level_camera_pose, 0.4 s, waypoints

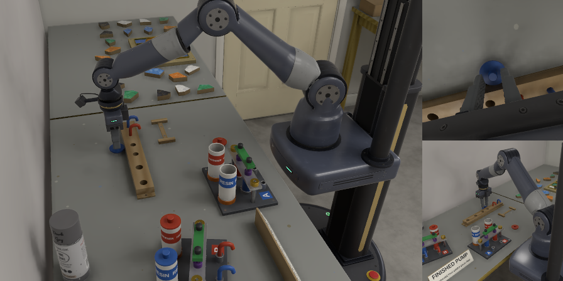R -269 775 1097, 1 100 0, -29 0 96, 27. Base. Camera 808, 1 57 82, 100 -2 0
R433694524501600500471500596027 B500500500

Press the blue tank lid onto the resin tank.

R433696524
